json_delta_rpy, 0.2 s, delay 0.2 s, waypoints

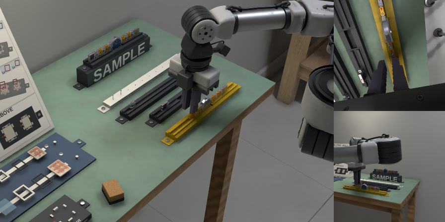R 566 -133 868, 0 -1 -100, -97 24 -1, 12. Camera 227 855 1688, 29 -72 -63, -90 -42 7

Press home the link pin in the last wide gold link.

{"arm": {"position": {"x": 4.4, "y": 1.0, "z": 11.9}, "rotation": {"roll": -0.1, "pitch": 0.1, "yaw": 0.2}, "grip": 0.16}}
